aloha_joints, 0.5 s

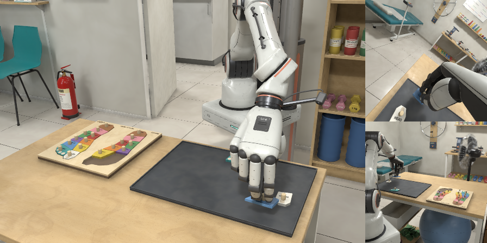R joints -53 36 74 -36 43 29, 558 593 74, 1 0 -100, 88 47 1, 2, tips 22 55 176, 34 78 178, 8 78 177, -14 58 88, -30 57 80. Torso joints 348. Camera 1140 1083 588, -53 -74 -40, -80 60 -4
[-0.920, 0.632, 1.292, -0.628, 0.759, 0.505, 0.01, 0.022, 0.055, 0.176, 0.034, 0.078, 0.178, 0.008, 0.078, 0.177, -0.014, 0.058, 0.088, -0.030, 0.057, 0.080, 0.348]

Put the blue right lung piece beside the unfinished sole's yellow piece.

[-0.741, 0.456, 1.552, -0.414, 0.582, 0.253, 0.00, 0.022, 0.058, 0.175, 0.034, 0.076, 0.177, 0.008, 0.077, 0.177, -0.014, 0.058, 0.088, -0.029, 0.057, 0.080, 0.348]
